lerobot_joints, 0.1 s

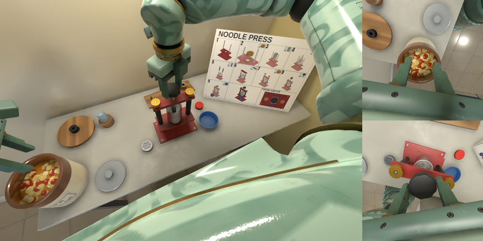R joints 103 38 -93 118 -120 107 21, 406 -134 256, 0 0 -100, 42 -91 0, 50. L joints 69 61 -55 131 138 -136 24, 362 262 252, 0 0 -100, -100 6 0, 41. Torso joints 345. Base. Head -26 60. Camera 124 -28 584, 45 -22 -87, -43 -90 0
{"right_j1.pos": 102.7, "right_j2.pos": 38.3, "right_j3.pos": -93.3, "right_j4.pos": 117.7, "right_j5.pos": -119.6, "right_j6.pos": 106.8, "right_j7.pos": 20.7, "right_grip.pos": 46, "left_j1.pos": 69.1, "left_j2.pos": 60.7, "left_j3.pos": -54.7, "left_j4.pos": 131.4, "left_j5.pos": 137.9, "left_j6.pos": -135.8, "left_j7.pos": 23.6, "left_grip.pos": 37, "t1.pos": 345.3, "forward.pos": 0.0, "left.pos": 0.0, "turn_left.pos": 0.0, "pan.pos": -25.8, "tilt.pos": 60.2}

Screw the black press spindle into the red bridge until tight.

{"right_j1.pos": 100.0, "right_j2.pos": 38.3, "right_j3.pos": -90.3, "right_j4.pos": 117.8, "right_j5.pos": -122.5, "right_j6.pos": 110.6, "right_j7.pos": 46.4, "right_grip.pos": 37, "left_j1.pos": 69.1, "left_j2.pos": 60.7, "left_j3.pos": -54.8, "left_j4.pos": 131.5, "left_j5.pos": 137.9, "left_j6.pos": -135.8, "left_j7.pos": 23.8, "left_grip.pos": 37, "t1.pos": 345.3, "forward.pos": 0.0, "left.pos": 0.0, "turn_left.pos": 0.0, "pan.pos": -25.7, "tilt.pos": 60.2}
